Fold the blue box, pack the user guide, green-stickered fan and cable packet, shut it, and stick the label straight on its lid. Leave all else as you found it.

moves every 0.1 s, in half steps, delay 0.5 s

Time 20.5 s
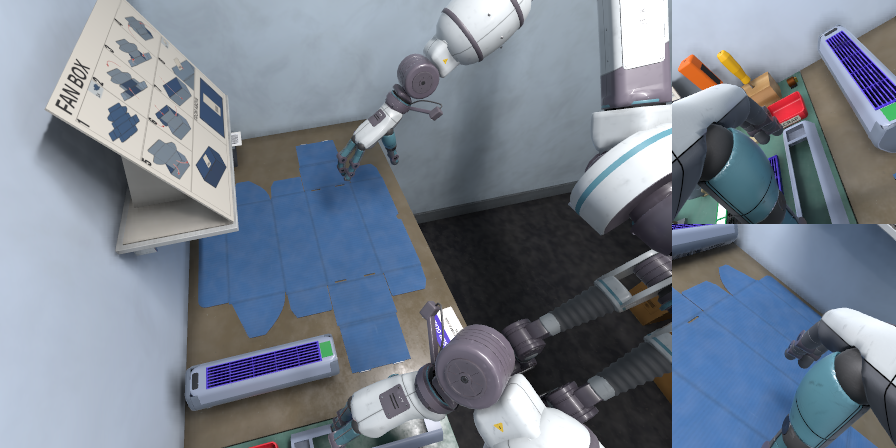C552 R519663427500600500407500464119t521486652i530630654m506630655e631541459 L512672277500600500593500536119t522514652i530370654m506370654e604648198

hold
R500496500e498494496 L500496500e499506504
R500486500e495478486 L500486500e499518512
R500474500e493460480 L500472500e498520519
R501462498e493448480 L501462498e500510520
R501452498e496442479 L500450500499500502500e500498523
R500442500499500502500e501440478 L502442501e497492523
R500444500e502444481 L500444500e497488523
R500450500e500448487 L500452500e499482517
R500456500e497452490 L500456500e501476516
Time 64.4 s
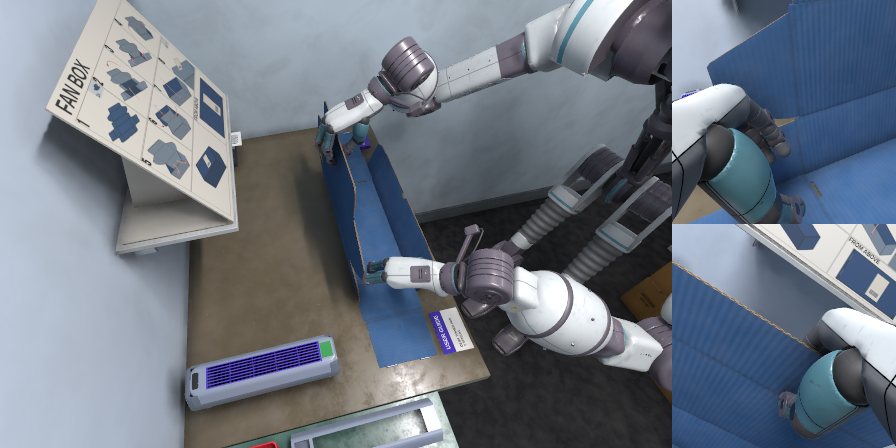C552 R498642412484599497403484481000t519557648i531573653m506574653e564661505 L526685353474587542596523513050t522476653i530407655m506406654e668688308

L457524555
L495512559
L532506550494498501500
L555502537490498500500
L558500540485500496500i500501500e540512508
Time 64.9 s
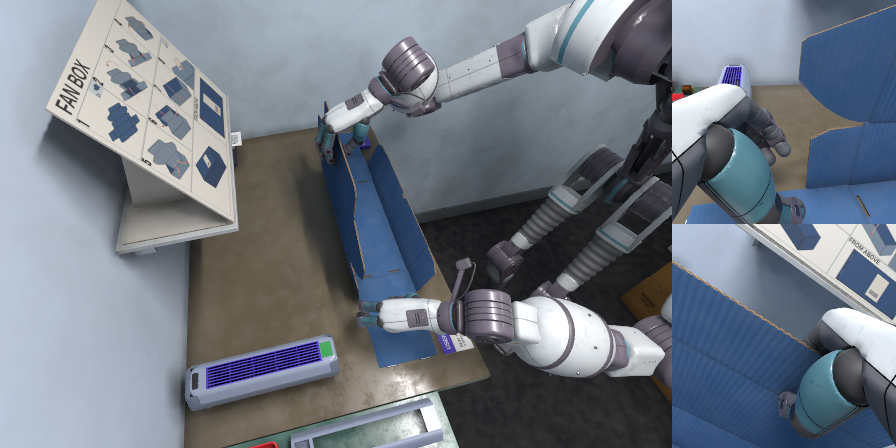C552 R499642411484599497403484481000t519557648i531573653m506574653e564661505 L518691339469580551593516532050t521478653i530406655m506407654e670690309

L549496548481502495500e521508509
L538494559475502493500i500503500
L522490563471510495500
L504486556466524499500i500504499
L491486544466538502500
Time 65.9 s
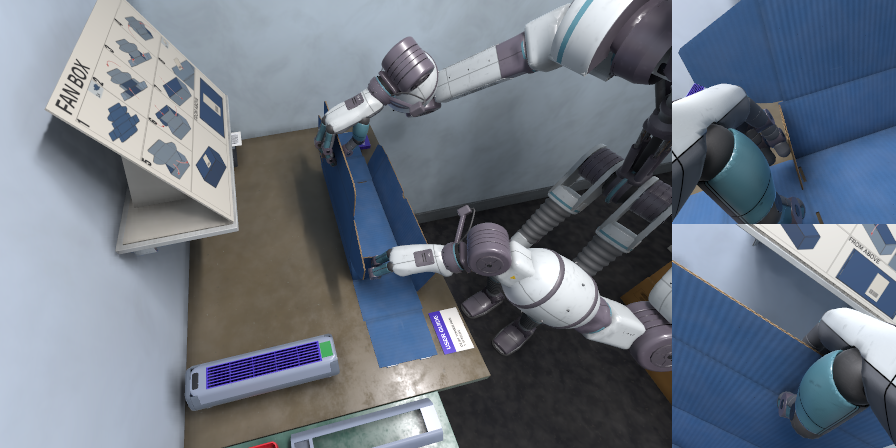C552 R499642412484599497403484481000t519557648i531573653m506574653e564661505 L529691363473592530595522521050t521478653i530407655m506407654e669694319

L465498519492540504500
L461500515494528501500i500499500
L467500510497516500500
Lm500499501
Li500499500
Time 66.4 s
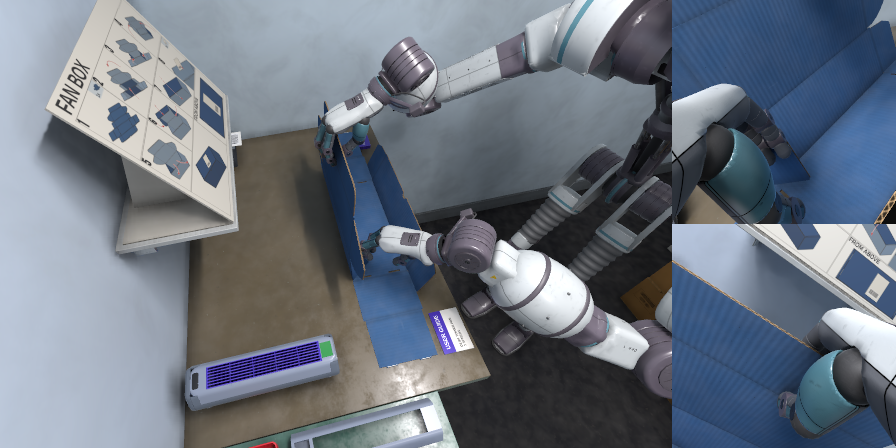C552 R498642412484599497403484481000t519557648i531573653m506574653e564661505 L526689371478596519593527474049t521478653i530409654m506407654e658683304

Lm500498501
hold
hold
Lm500499500
hold
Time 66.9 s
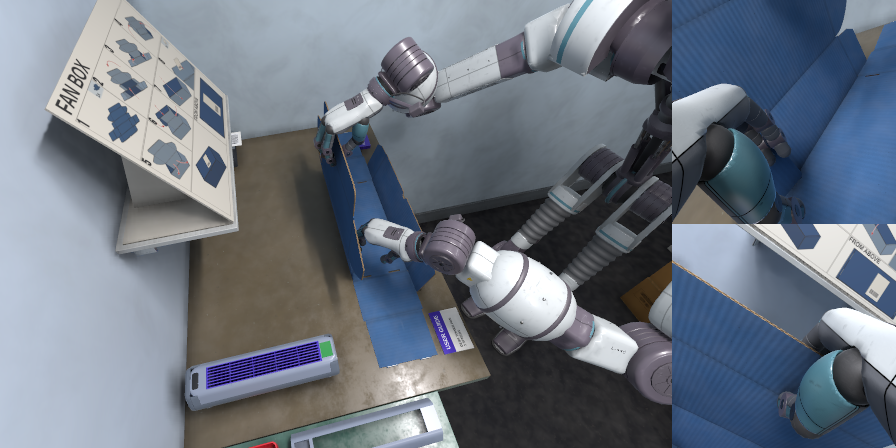C552 R498642412484599497403484481000t519557648i531573653m506574653e564661505 L519689375480596518584526453050t521478653i530408655m506407655e647676301

L500504497
hold
Lm500499499
R500518493
hold
L500502493501498498500
L518502471506492499500
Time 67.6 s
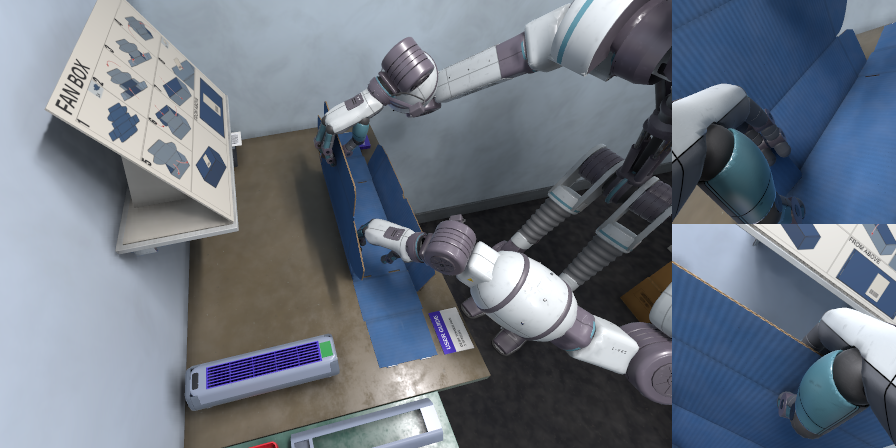C552 R498642411484599497403484481000t519557648i531573653m506574653e564661505 L519689374480596518584527453050t521478653i530407655m506407655e647676300

L536504444513486500500m500499501
L548504428517482501500
L548504421514480501500
L544506410504482505500m500501500
L542510403493484510500
L560516422489486514500
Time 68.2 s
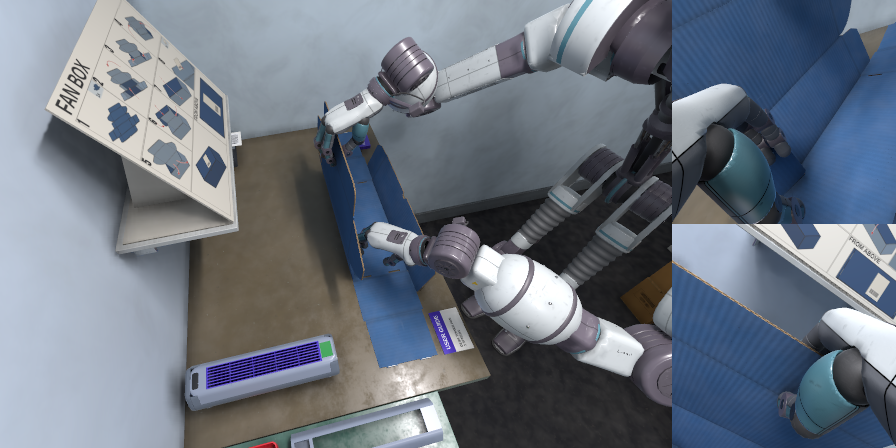C552 R498642412484599497403484481000t519557648i531573653m506574653e564661505 L522689371480596520586527457050t521478653i530407655m506406654e650676300

L582524459488490516500
L588530504489494517500
L573532539491498515500
L534532561
L492526567499502502500
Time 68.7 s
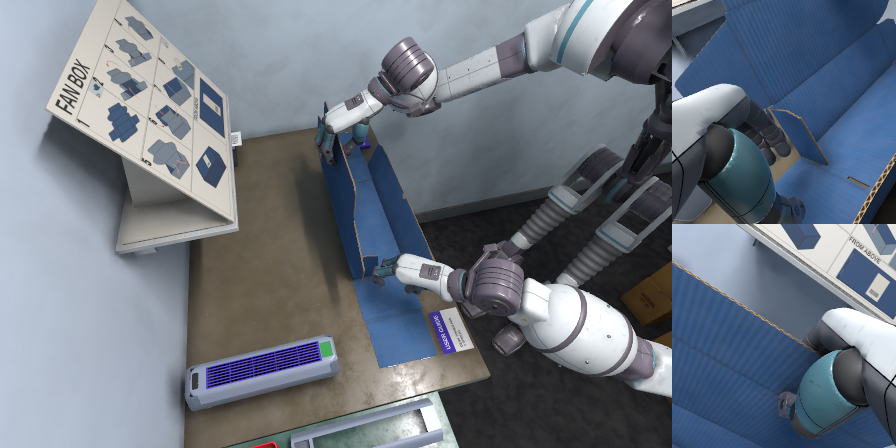C552 R498642411484599497403484481000t519557648i531573653m506574653e564661505 L533690350471594520590534472050t521478653i530407655m506406655e672679292

L459516547500506500500
L446508521498512499500
R499518492 L438502505500524500500
L438500508501534498500
L441502515501538498500t500498500
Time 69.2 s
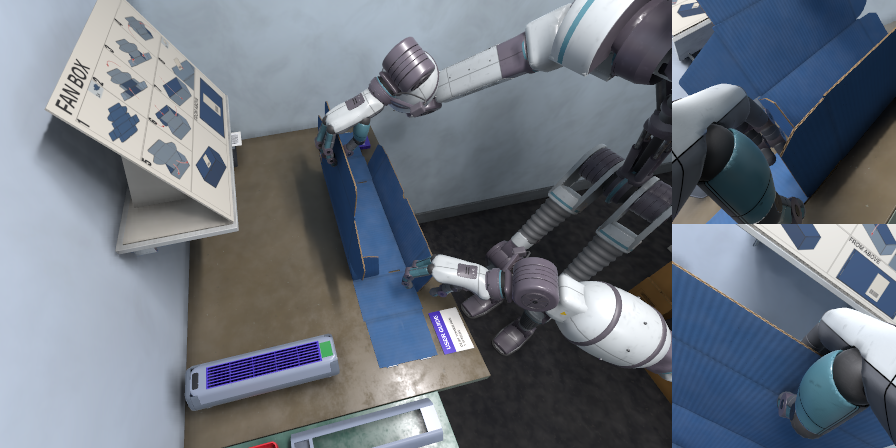C552 R499642411484599497403484481000t519557648i531573653m506574653e564661505 L549697355460591513586543472050t521478653i530407655m506406655e695685296

R500520493 L448500525503542500500
L457502533502542501500t500497500
R500518493 L466500534502542501500
L475500542503542500500
L481500544501542498500t501497500
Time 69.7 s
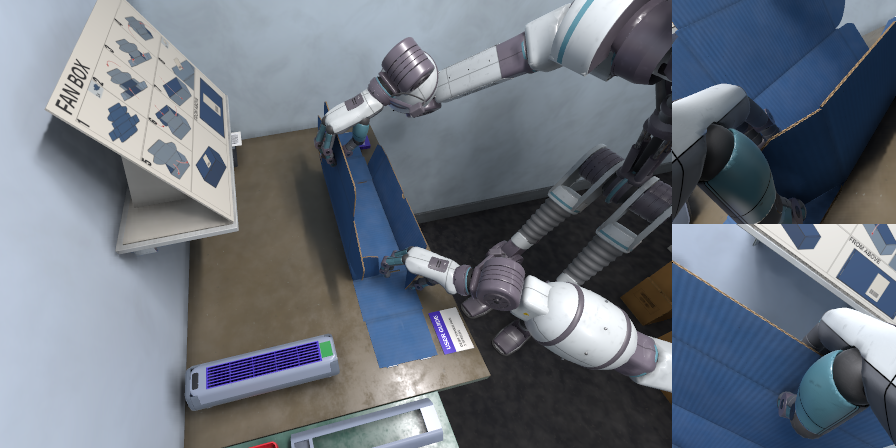C552 R498642411484599497403484481000t519557648i531573653m506574653e564661505 L537698361462591518581542459052t521479653i530407655m506407655e679681293

L489502550501544498500
L495500552501544498500
L505500552503542500500
L514500551501540498500
L523502548501538498500
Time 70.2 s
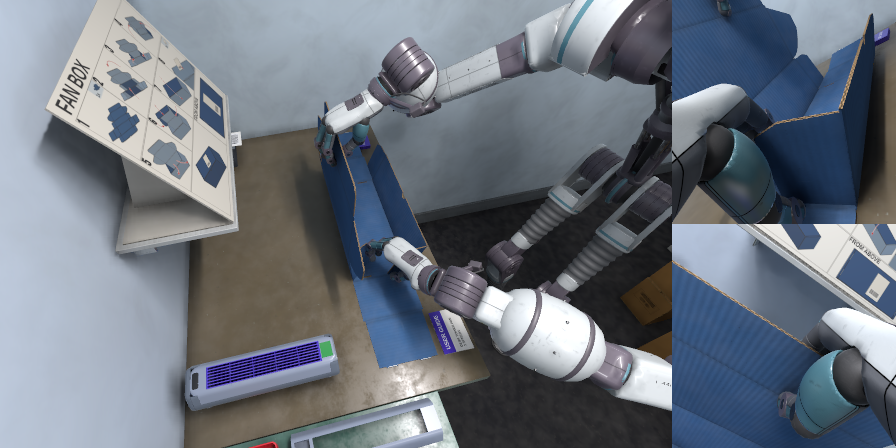C552 R498642411484599497403484481000t519557648i531573653m506574653e564661505 L527698371472591531559542431051t521478653i530407655m506407655e658668284

L529500545501534498500
L534502538501526498500
L530496530500518500500
L505478509
L477452490500498497500
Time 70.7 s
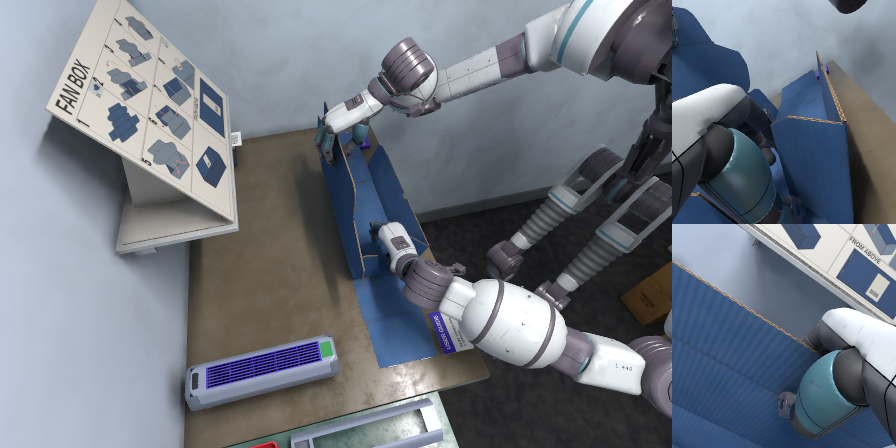C552 R498642411484599497403484481000t519557648i531573653m506574653e564661505 L528698383484591539534542416050t521477653i530407655m506407655e643666291

L465424480497494498500e469460481
L472410481497494498500t501501500i500499500m500499500e470450474
L481400475496494499500t501505500i500495500m500495500e474446468
L488404463494494498500t500509500i500492500m500492500e481448465
L494432435t499512500i500490500m500490500e502460461
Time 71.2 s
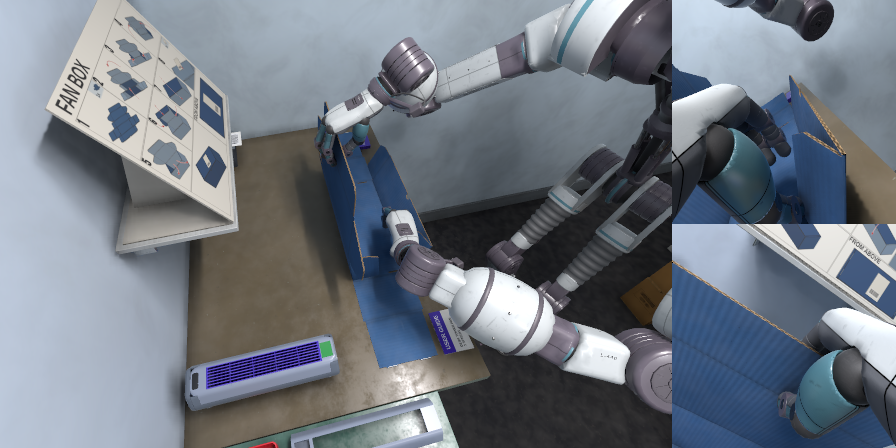C552 R499642411484599497403484481000t519557648i531573653m506574653e564661505 L534695391491591541517542411049t521476653i530407655m506407655e639666294

L498462408500498500500t499512500i500489500m500489500e525476458
L501488387504500501500t500511500i500491500m500491500e539488459
L502494383i500494500m500494500
L501500384506500499500
L498506388506500499500
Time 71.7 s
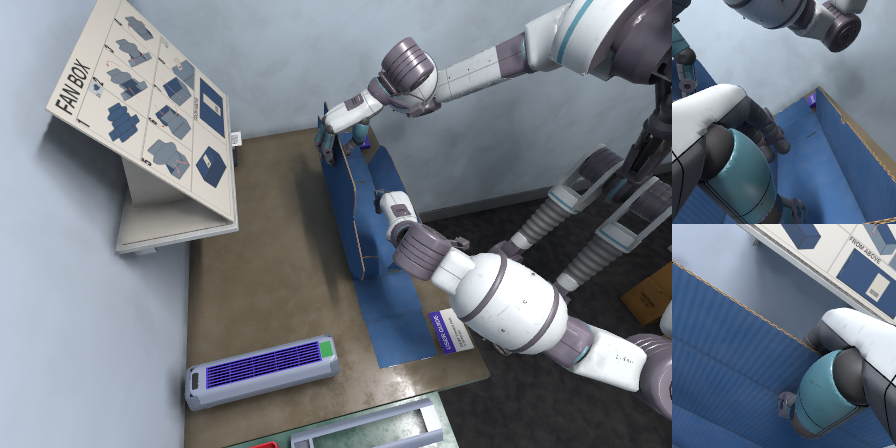C552 R498642411484599497403484481000t519557648i531573653m506574653e564661505 L529672384491593536522538410060t522482653i530401655m506401655e632654288

L494514387506500499500
L489518386507500500500e519492482
L487524386507500500500e513492487
L487524386509500502500e507492490
L485524388507500500500e499492494
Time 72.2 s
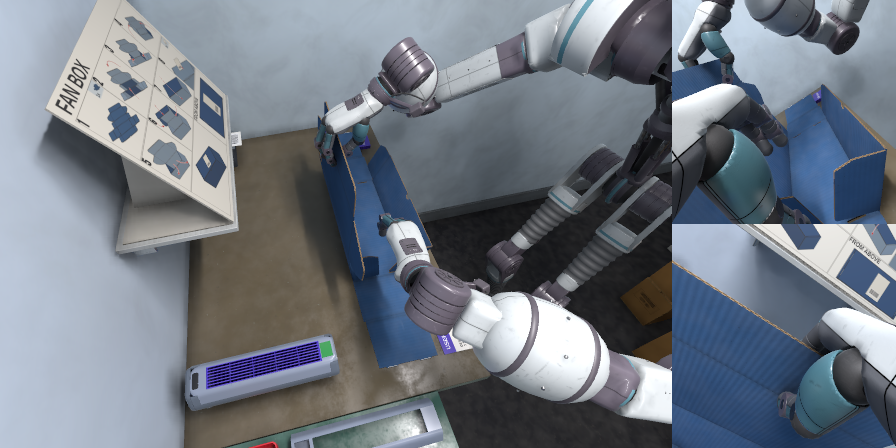C552 R498642411484599497403484481000t519557648i531573653m506574653e564661505 L530668357489591540522541412083t521494653i530390655m506390655e640650278

L488524395506500502500e494490495
L491518433
L495506471500500500500
L497502498
hold
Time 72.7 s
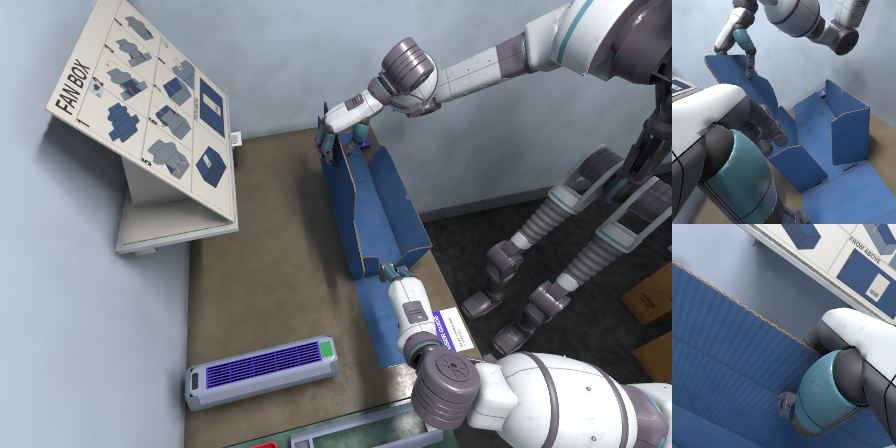C552 R498642411484599497403484481000t519557648i531573653m506574653e564661505 L528672328488588546522548415084t522494653i530390655m506390655e645649275

hold
hold
R489504491 L501522486503500500500
R479492489 L502542474504500501500
R473480489500498497500t506520491i499480492m500488496 L503558470504500501500
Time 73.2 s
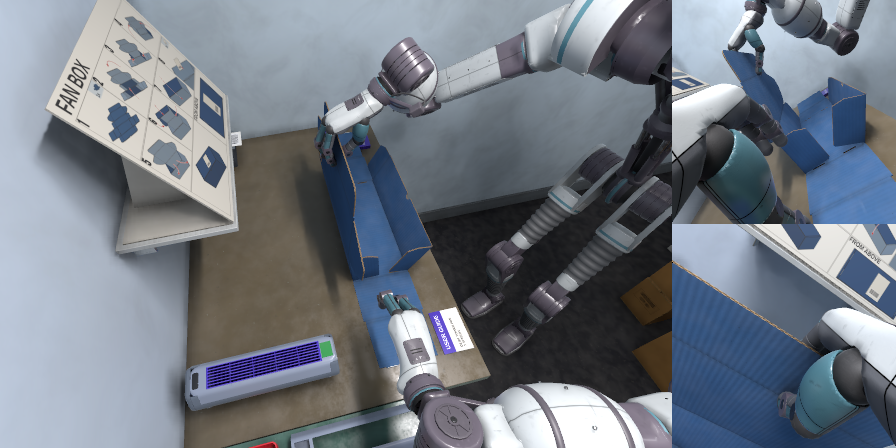C552 R498642411484599497403484481000t519557648i531573653m506574653e564661505 L527674317488587548521550416084t522494653i530390655m506390655e644647274

R475468490 L501554476504500501500
R477460497 L503556487504500501500
R478458499t505522490 L501558496e495514514
R477460497 L500560500502500501500
R478464496 L499554504
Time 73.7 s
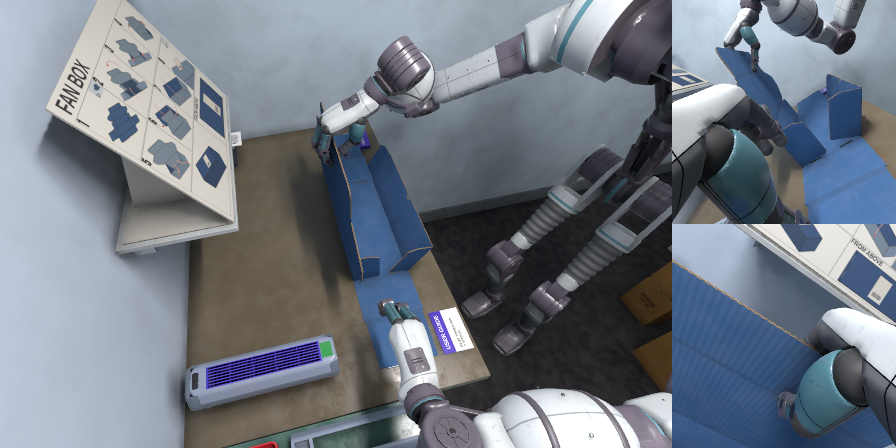C552 R496641410485599497403485480000t520556648i531573653m506574654e562660504 L527680314487586550521551417084t522494653i530390655m506390655e645649275

R485476496 L496538522500498500500
L494516541500496500500
L491502551500496500500
R502502501 L494498551498494499500
R502514501 L504488541492482497500e542508482
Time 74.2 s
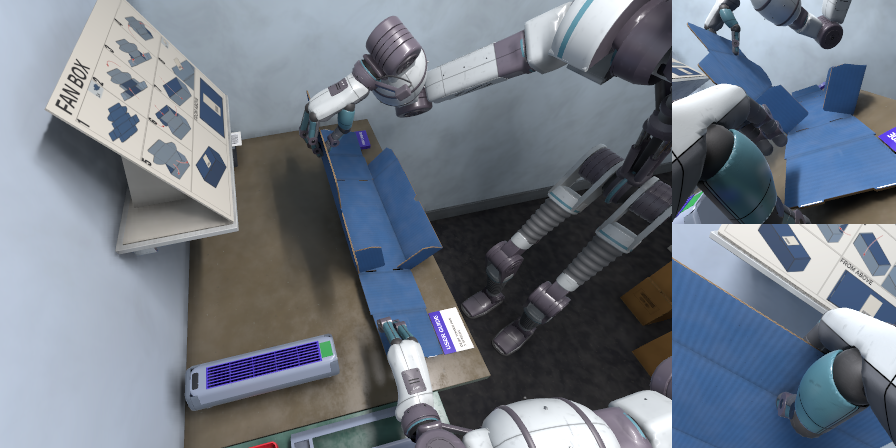C552 R490631409486599497403485480000t520556648i532572654m506573654e555656498 L527694311487584553520554418084t522494653i530390655m506390655e643653279

R500528500 L518476532485470493500
R503534500 L526462525482464494500t500499500
R506532499m501488494 L528454529482464494500
R503534500 L527452531483462492500t500498500
R500536500 L523444533485462491500
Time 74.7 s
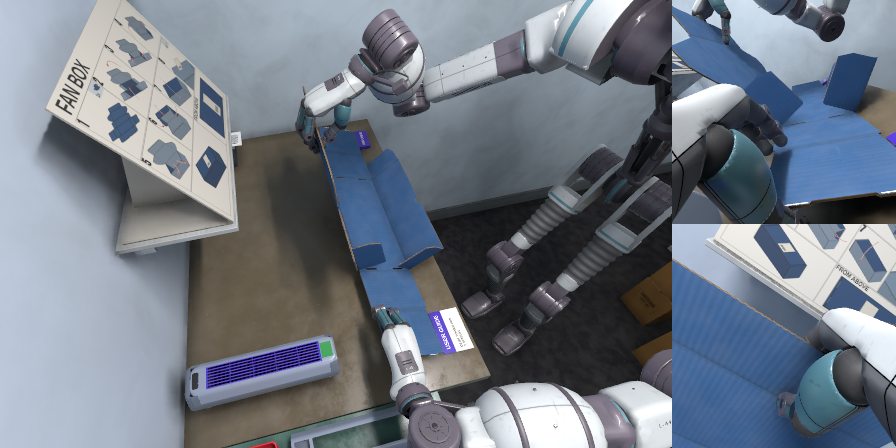C552 R489629408486599497403485480000t520556648i532572654m506573654e553654497 L525697322485585551524553419084t521495653i530390655m506390655e644657282

R500536500 L522440534487462490500
R502534501499500502500 L520438536489462491500
R509528502 L514430544495460496500
R516524505 L507426553502456504500
R522514504m500486494 L502426560507456510500
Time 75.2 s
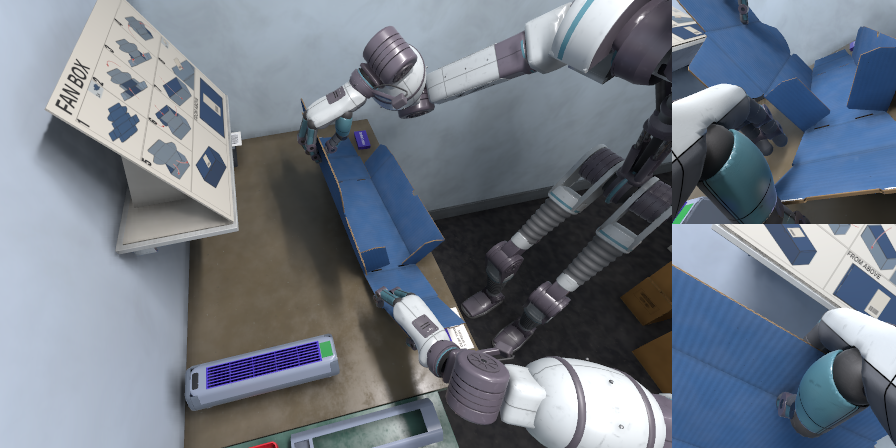C552 R489637408485599497403485479000t519556648i532571653m506574655e557657499 L531687328479593531553537424084t521495653i530390655m506390655e661654271

R522510507 L501432561509458515500
R522510507 L497442563509462517500
R521512506t506521490m501485493 L495454562510466520500
R515512504 L492462562510466523500t501499500
L491468564507466523500
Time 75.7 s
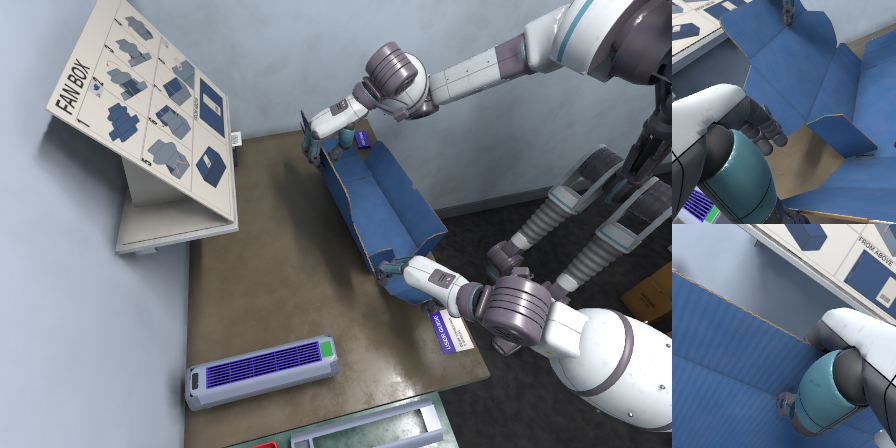C552 R491644409485599497403484479000t519557648i532571653m506575655e562661502 L534670338474595518578532446084t521494653i530390655m506390655e667646264

L489476567506466522500
L487482566503466520500e476592613
L491492544500476513500
hold
hold
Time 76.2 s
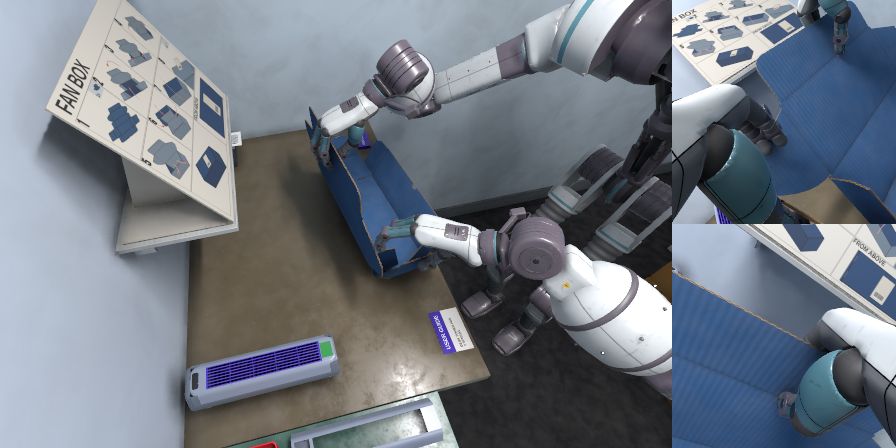C552 R496643410484599496404483479000t519557648i532571653m506575655e564662504 L532657352456588515584547472083t521494653i530390655m506390655e666661274

L498504499500500500500
Lt502500501
R504514501 L508504509500494500500
R513514503 L528506516500482500500t502501501
R519514505 L542506527501474498500t501501500
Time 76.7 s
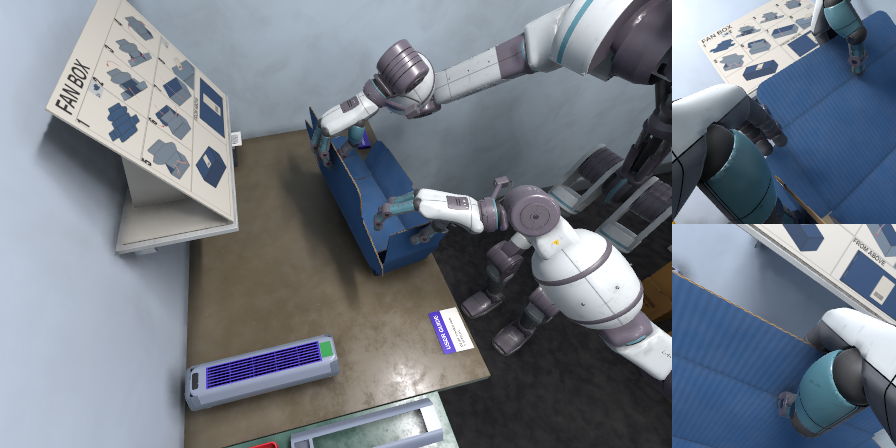C552 R496643410484599496404483479000t519557648i532571653m506575655e564662504 L530652364442581506581559492083t521493653i530390655m506390655e662678294

R522516507m500486494 L545506537500472497500
R522516507 L533504546498474496500
R521518506 L518506552499480494500t500500499e472530579
R515518504 L502512550501484488500e457520573
L491520541503482480500e445510571
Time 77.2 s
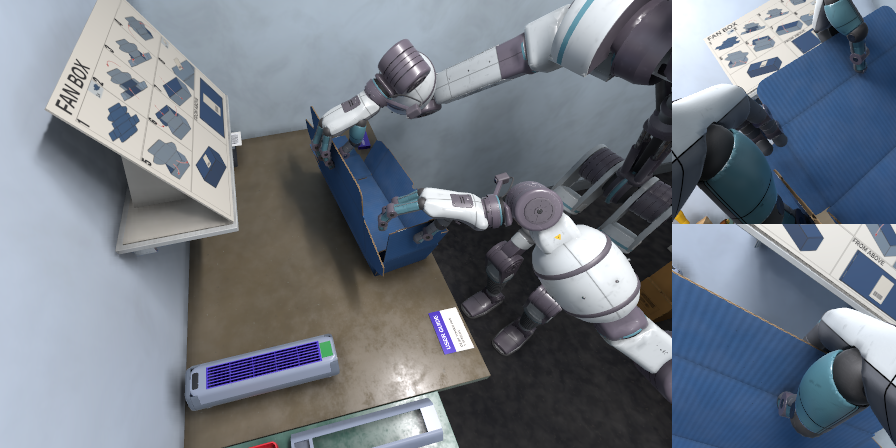C552 R497643410484599497404483479000t519557648i532571653m506575655e564662505 L532653365441581503581559496083t522494654i530390655m506390655e663681298

L487526530505482471500
L484528518506482466500t501501500
L484538508506484462500
L484538505508484463500i499504500
L486530505510486465500i499502500
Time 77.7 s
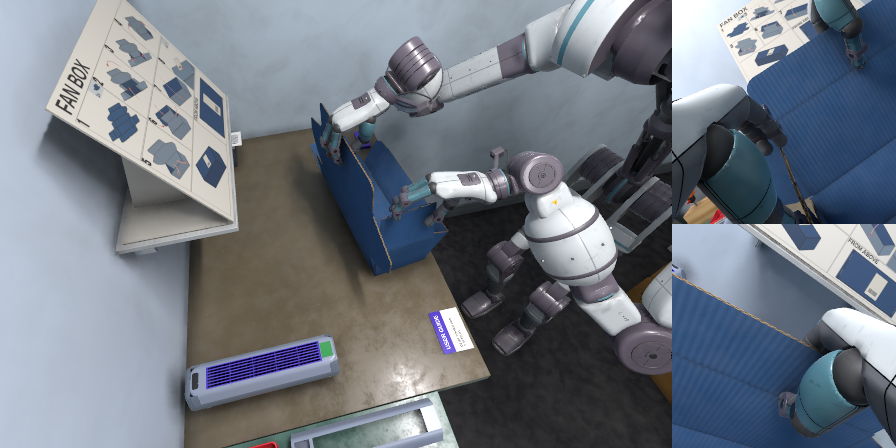C552 R502642412483598496404483480000t519557648i532571653m506575655e566662507 L540654376445583493582556512083t521494653i530390655m506390655e660691317

L488528503510488465500i500501500
L492522501508492470500
L494512501i500499500
hold
Lt501501501
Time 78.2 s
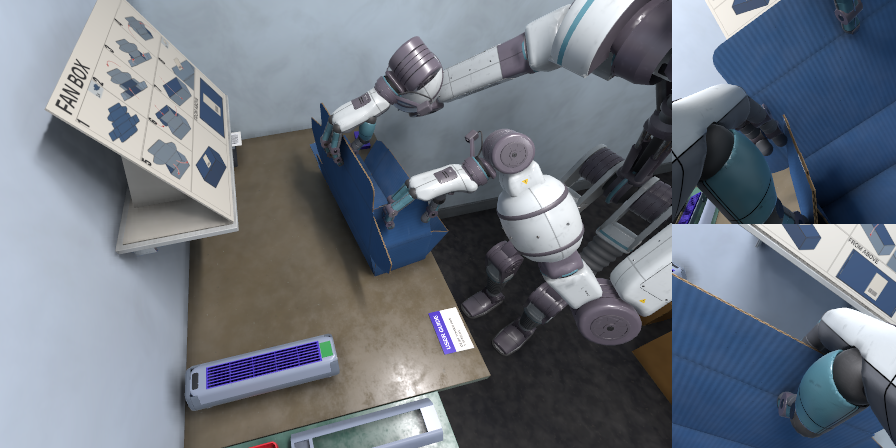C552 R502642412483599496404483480000t519557648i532571653m506575655e566662507 L538662381473596492592528528083t521494653i530390655m506390655e646690333

Li501500500
L502504501501498498500
R501520498 L516510505t501500500e508506499
R503520500 L536514512501496498500t501498500i500503500m500501500e520512500
R506518499 L551516519500498500500t501492500i500507500m500503500
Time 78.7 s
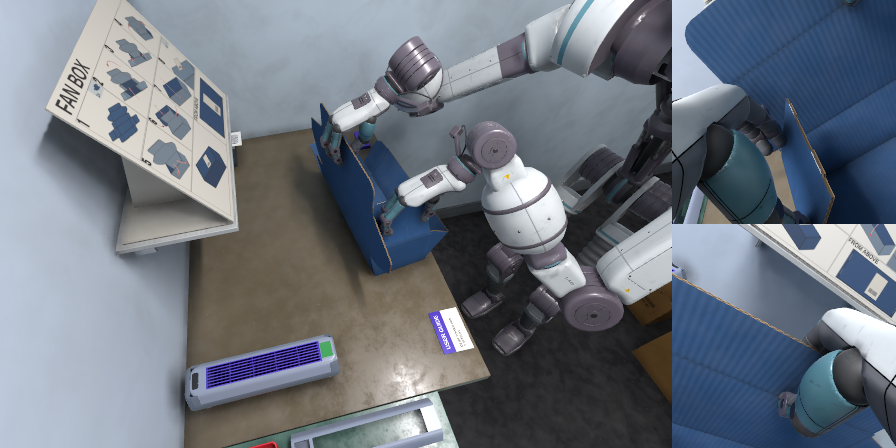C552 R502642412483599496404483480000t519557648i532571653m506575655e566662507 L538666381488599496594512533084t521494653i529390655m506390655e639689340

R506518499 L559512522498498503500t501487500i500511500m500505499
R504520501 L563512520497500508500t500502499i501499500m500499500
R504520501 L563512520494500511500
L558516520492500517500i501493500
R503518500 L548518517490500523500t500504500e568518464
R503518500 L535524510488502531500e576512450
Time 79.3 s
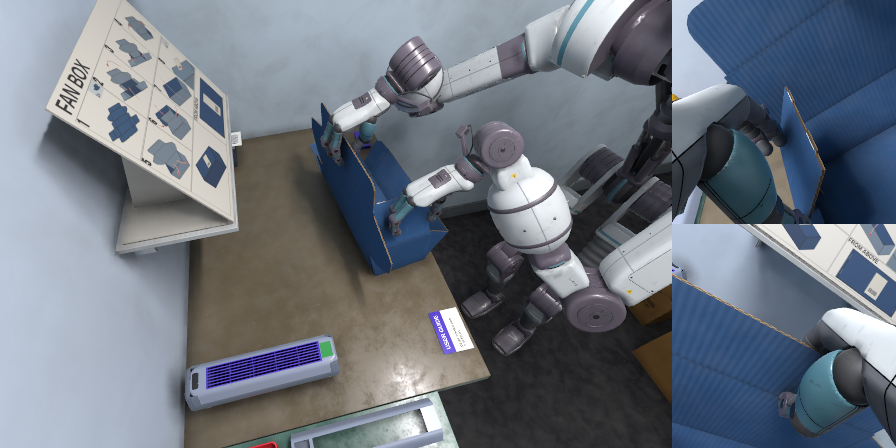C552 R502642413483599496404483480000t519557648i532571653m506575655e566662507 L544667383489599496593512535081t522492654i529391654m506391655e643691341

R503518500 L525526504486502537500e582508442
R503518500 L520530503484502541500i501502500e584506443
R503518500 L512528504484502541500t500501500i501501500m500498500e573502451
R513520503e508500509 L491522498489500527500e540498465
R522518507 L469512491495500514500t500501500i501502501
